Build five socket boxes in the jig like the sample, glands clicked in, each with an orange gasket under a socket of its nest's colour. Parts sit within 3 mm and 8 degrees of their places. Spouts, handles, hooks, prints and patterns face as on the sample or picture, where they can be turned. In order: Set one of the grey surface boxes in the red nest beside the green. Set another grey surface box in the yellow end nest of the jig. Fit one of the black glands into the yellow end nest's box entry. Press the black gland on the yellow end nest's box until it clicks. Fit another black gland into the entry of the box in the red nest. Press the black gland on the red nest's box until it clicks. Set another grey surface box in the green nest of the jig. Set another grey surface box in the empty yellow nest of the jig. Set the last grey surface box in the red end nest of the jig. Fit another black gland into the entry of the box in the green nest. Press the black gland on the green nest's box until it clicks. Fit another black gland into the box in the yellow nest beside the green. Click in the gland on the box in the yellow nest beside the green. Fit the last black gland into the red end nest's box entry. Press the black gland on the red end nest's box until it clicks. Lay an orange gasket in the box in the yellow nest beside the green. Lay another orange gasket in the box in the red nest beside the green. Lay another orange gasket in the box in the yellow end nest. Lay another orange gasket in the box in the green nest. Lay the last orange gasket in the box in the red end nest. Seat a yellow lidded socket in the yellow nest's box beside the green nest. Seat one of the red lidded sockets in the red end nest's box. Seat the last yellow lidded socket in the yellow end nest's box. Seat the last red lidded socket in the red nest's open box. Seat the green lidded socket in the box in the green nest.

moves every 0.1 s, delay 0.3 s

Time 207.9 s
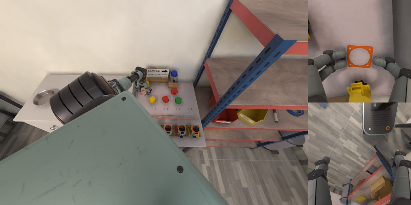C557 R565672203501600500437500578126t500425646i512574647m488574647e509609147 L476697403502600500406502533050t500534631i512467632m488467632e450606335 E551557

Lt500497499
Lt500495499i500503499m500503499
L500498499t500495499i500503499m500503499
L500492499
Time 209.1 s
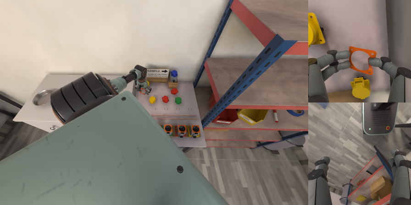C557 R565672203501600500437500578126t500425646i512574647m488574647e509609147 L476689394501600500405501530035t500526629i512474630m488474630e434604329 E551557

L501487440499494500500
L501488441499493500500
L501488440499493500500
L501489440499494500500
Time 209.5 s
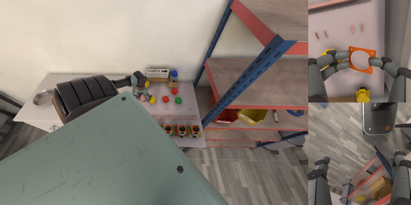C557 R565672203501600500437500578126t500425646i512574647m488574647e509609147 L477683370501600501402500522037t500527629i512474630m488474630e416595324 E551557

L501489440500494500500
L501490440500494500500
L501492445499494500500
L501494454499495501500
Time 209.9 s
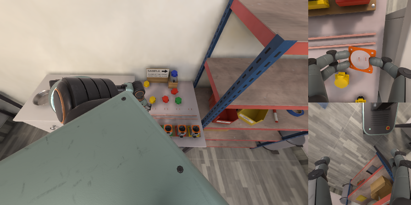C557 R565672203501600500437500578126t500425646i512574647m488574647e509609147 L477678343500600500401500512037t500528630i512473630m488473630e407588318 E551557

L501496466500497501500
L501499476500498500500
L501501486499498500500
L501502493
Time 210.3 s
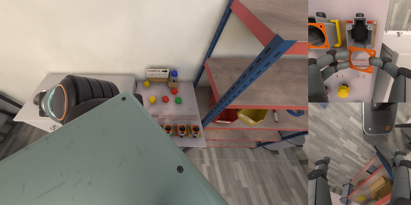C557 R565672204501600500437500578126t500425646i512574647m488574647e509609147 L477675322500600500400500504037t500528630i512473630m488473630e404595300 E551557

L500502497
hold
hold
hold
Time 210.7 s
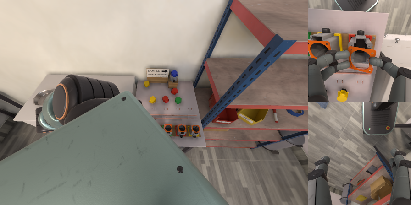C557 R565672204501600500437500578126t500425646i512574647m488574647e509609147 L477675316500600500400500501037t500528630i512473630m488473630e404598293 E551557

L501504500
L501509500
L501508500
L501504500
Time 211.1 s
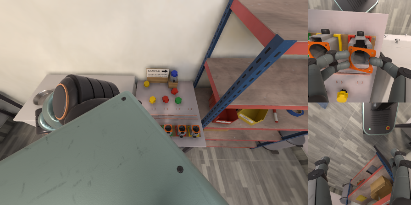C557 R565672204501600500437500578126t500425646i512574647m488574647e509609147 L477676316500600500400500502037t500528630i512473630m488473630e404599292 E551557

hold
L500500500
hold
hold
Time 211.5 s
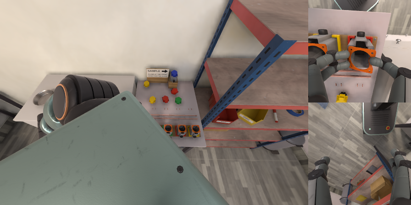C557 R565672204501600500437500578126t500425646i512574647m488574647e509609147 L477679316500600500400500502037t500528630i512473630m488473630e406601290 E551557

Li500500501m500500501
Lt500502500i500498501m500498501
Lt500505501i500495502m500495502
Lt500506502i500494502m500494502
hold
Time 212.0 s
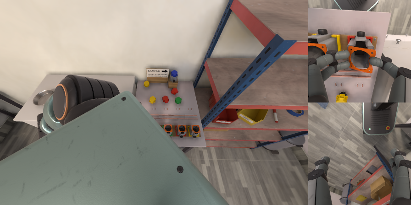C557 R565672204501600500437500578126t500425646i512574647m488574647e509609147 L477679316500600500400500502038t500528630i512473631m488473631e405600290 E551557

Lt500503501
hold
L500498500
L500497500
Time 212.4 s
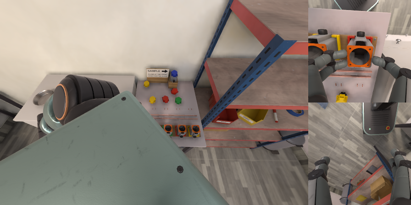C557 R565672204501600500437500578126t500425646i512574647m488574647e509609147 L477679316500600500400500502049t500534631i512467633m488467632e405600290 E551557

L501493500
L501490500
L500489500
L500490499
L500493499
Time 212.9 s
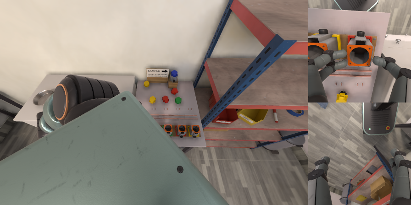C557 R565672204501600500437500578126t500425646i512574647m488574647e509609147 L477677316500600500400500502050t500534632i512467633m488467633e404599293 E551557

L500496500
hold
hold
hold
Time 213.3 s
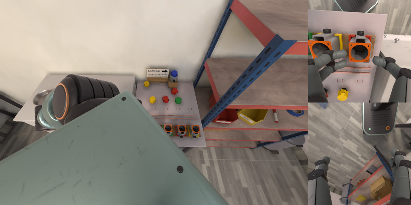C557 R565672204501600500437500578126t500425646i512574647m488574647e509609147 L477673316500600500400500502050t500534632i512467633m488467633e403596296 E551557

Lt500502502i500498502m500498502
L501499499t500509508i500489509m500489509
Lt500524514i500474514m500474514
Lt500533512i500468512m500468512
Lt500530505i500472505m500472505
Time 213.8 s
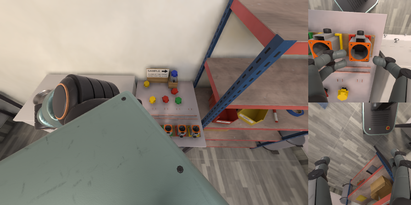C557 R565672204501600500437500578126t500425646i512574647m488574647e509609147 L477673316500600500400500502056t500537635i512464636m488464636e403596296 E551557

Lt500518500i500484500m500484500
Li500493499
L500500500
Lm500499500
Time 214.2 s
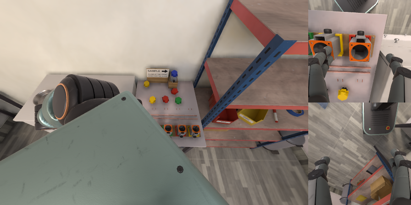C557 R565672204501600500437500578126t500425646i512574647m488574647e509609147 L477673316500600500400500502126t500573646i512428647m488428647e403596296 E551557

L500500504t500491500i500509500m500509500
L501499512501500500500t500488500i500513500m500512500
L502499526t500489500i500512500m500511500
L503500542501501500500t500492500i500511500m500511500
L504501555502501501500t500493500i500512500m500511500
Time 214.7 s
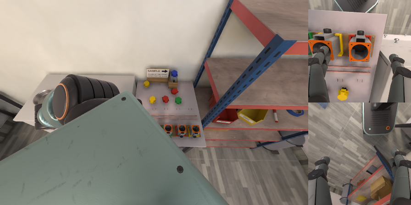C557 R565672204501600500437500578126t500425646i512574647m488574647e509609147 L477673317500600500400500502121t500570646i512432647m488432647e403595300 E551557

L504501561502501501500t500494500i500512500m500511500
L503500561502501500500t500494500i500511500m500511500
L503499561502501500500t500493500i500512500m500511500
L503499562503501501500t500492500i500512500m500511500
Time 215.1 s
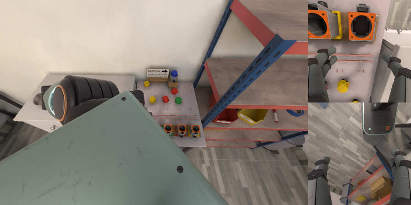C557 R565672203501600500437500578126t500425646i512574647m488574647e509609147 L478674337499600502400499503095t500558646i512447647m488446647e407588320 E551557

L503500561503501501500t500492500i500510500m500511500
L503500561t500491500i500505500m500505500
L503500560502501501500t500491500i500503500m500505500
L504500561503501501500t500491500i500502500
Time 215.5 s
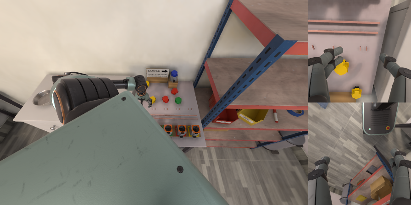C557 R565672203501600500437500578126t500425646i512574647m488574647e509609147 L479674365498600505400498504073t500550646i512460647m488459647e415591327 E551557

L504501561504501501500t500501500i500502500
L503503559t500498499i500504499m500505499
L503504554503501501500t500496500i500501500m500501500
L503505548t500496500i500501500m500501500
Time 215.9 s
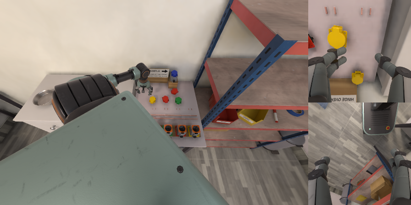C557 R565672203501600500437500578126t500425646i512574647m488574647e509609147 L481674392498600507400497505058t500540646i512464647m488464647e431600332 E551557

L502507539502501501500t500499500i500499500m500498500
L501508529502501501500t500498500i500499500
L501508517m500499500
L501506508502500501500
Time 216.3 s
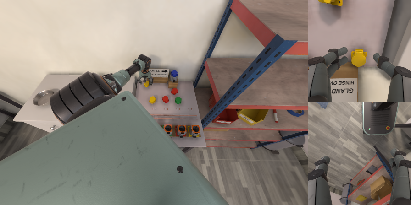C557 R565672203501600500437500578126t500425646i512574647m488574647e509609147 L481676416498600509400497506054t500538646i512466647m488466647e453601340 E551557

L500504502
L499502499
hold
hold
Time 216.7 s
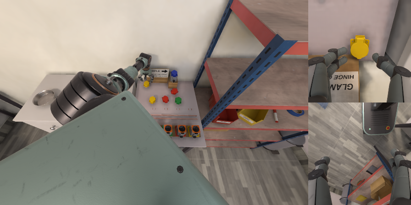C557 R565672203501600500437500578126t500425646i512574647m488574647e509609147 L482680423497599511400496507053t500536646i512466647m488465647e461598344 E551557

hold
hold
hold
L500498497
hold
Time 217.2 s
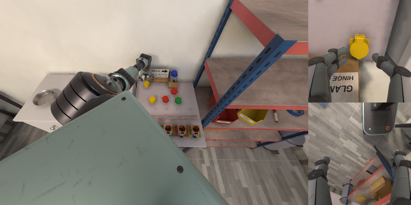C557 R565672203501600500437500578126t500425646i512574647m488574647e509609147 L482680423496599511400496507053t500536646i512466647m488465647e461599344 E551557

L499498498
hold
hold
L499505499
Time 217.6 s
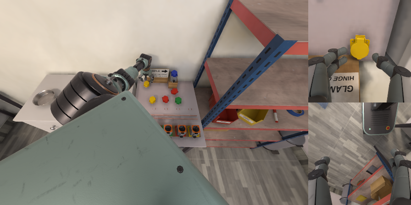C557 R565672203501600500437500578126t500425646i512574647m488574647e509609147 L482680423496599511400496507053t500536646i512466647m488465647e461599343 E551557

L499511499
L500513499
L499511500
L500507499
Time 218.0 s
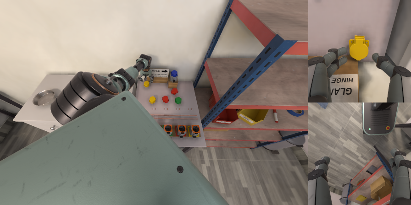C557 R565672203501600500437500578126t500425646i512574647m488574647e509609147 L482683422496599511400496507053t500536646i512466647m488465647e463599344 E551557

L500503498
hold
hold
hold
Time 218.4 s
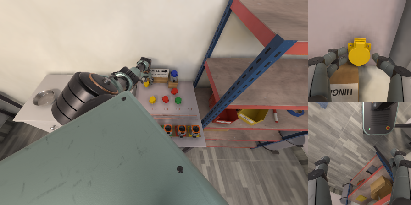C557 R565672203501600500437500578126t500425646i512574647m488574647e509609147 L481687423496599511400496507053t500536646i512466647m488465647e466597345 E551557

L500499499t500491500i500508500m500508500
Lt500498499i500501500m500501500
Lt500494499i500504500m500504500
Lt500494500i500505500m500505500
Lt500495500i500505500m500505500
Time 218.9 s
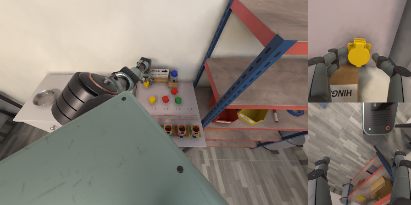C557 R565672203501600500437500578126t500425646i512574647m488574647e509609147 L482687423496599511400496507046t500532646i512469647m488468647e467597345 E551557

Lt500501500i500505500m500501500
Lt500497499i500502499m500502499
Lt500492498i500504499m500505499
Lt500487497i500506498m500508498
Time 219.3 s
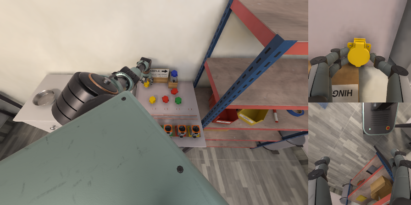C557 R565672203501600500437500578126t500425646i512574647m488574647e509609147 L482687423496599511400496507041t500529646i512471647m488471647e467597345 E551557

Lt500487497i500508498m500509498
L499496499
L500490498i500509498
L500487495t500492498i500507499
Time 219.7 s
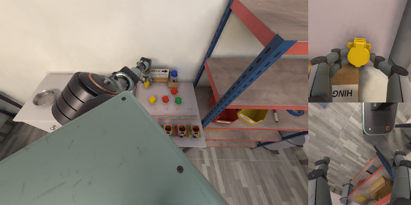C557 R565672203501600500437500578126t500425646i512574647m488574647e509609147 L481687423496599511400496507039t500528645i512472646m488471647e467597345 E551557

L501487488t500494499i500506499m500507499
L503487478
L505488469
L506489461499499500500t500492498i500507499m500508498
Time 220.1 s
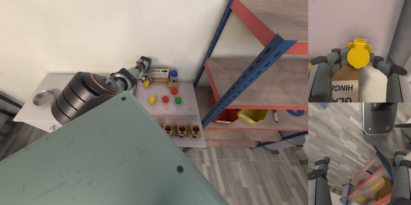C557 R565672203501600500437500578126t500425646i512574647m488574647e509609147 L481684421496599511400495507037t500526645i512472646m488472646e459601342 E551557

L508487455t500491498
L509486447499499499500t500490497i500508498m500509498
L510486442
L510486442499499499500
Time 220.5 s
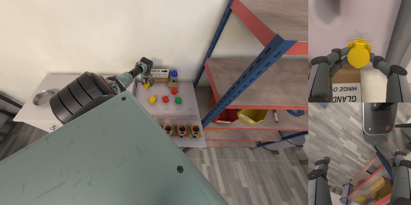C557 R565672203501600500437500578126t500425646i512574647m488574647e509609147 L484679407496599511400495506037t500527645i512473646m488472647e444605333 E551557

L510486442498499499500
L510487443
L510487442499499499500
L510487443499499499500
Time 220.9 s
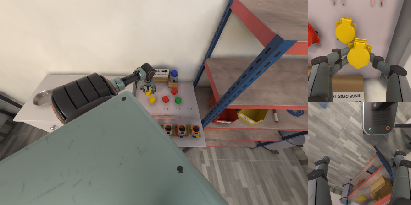C557 R565672203501600500437500578126t500425646i512574647m488574647e509609147 L488673383496599510400496504036t500526645i512473646m488472647e429604326 E551557

L510488445498499499500
L510489444
L511489442499499499500t500493498i500507498m500508498
L510490443t500494499i500506499m500507499
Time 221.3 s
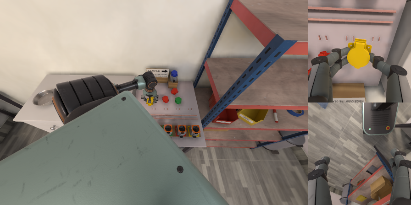C557 R565672203501600500437500578126t500425646i512574647m488574647e509609147 L492668358497600509400497503036t500526645i512473646m488472647e422605317 E551557

L509493447499499500500
L509495451m500507498
L507497461499500500500
L505500469
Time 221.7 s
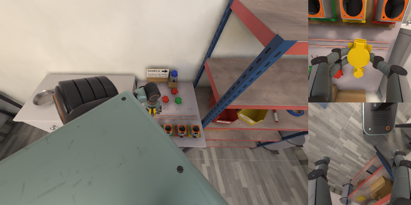C557 R565672203501600500437500578126t500425646i512574647m488574647e509609147 L497664333499600508400498502037t500526645i512473646m488472647e427617293 E551557

L503503479499499500500
L502504488
L501503495
L500503498
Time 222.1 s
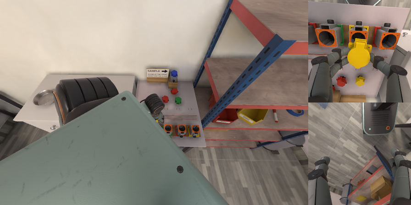C557 R565672204501600500437500578126t500425646i512574647m488574647e509609148 L499663318499600506400499501037t500527646i512473647m488472647e437622269 E551557

L500502500
hold
hold
hold
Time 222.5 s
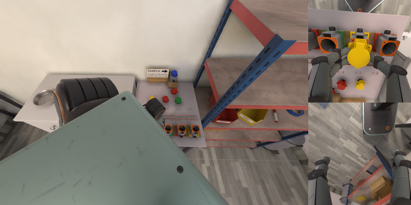C557 R565672204501600500437500578126t500425646i512574647m488574647e509609147 L500665315499600506400499501037t500527646i512473647m488472647e439622264 E551557

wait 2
L500500501
hold
L500500501
hold
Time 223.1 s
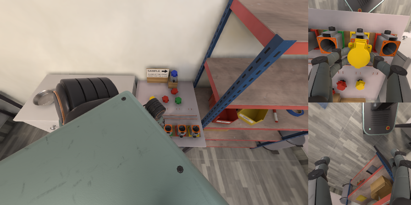C557 R565672204501600500437500578126t500425646i512574647m488574647e509609147 L500665315499600506400499501037t500527646i512473647m488472647e438622265 E551557

hold
L499505500501497497500
L498511500501495495500
L498514500500496497500
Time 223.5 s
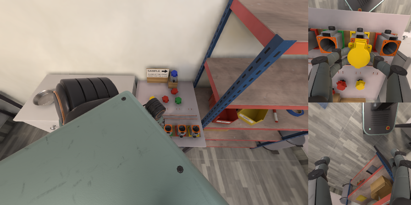C557 R565672204501600500437500578126t500425646i512574647m488574647e509609147 L500665316499600506400499501037t500527646i512473647m488472647e438622265 E551557

L499514500
L500513500500500499500
L500511500
L500508500
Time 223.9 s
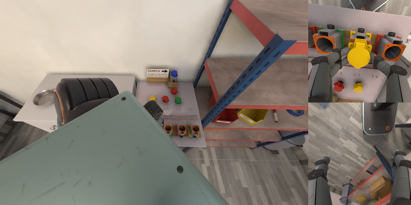C557 R565672204501600500437500578126t500425646i512574647m488574647e509609147 L499671316503600507400503495037t500527646i512473647m488472647e434620266 E551557

L500505500
hold
hold
Lt500496499i500503499m500503499
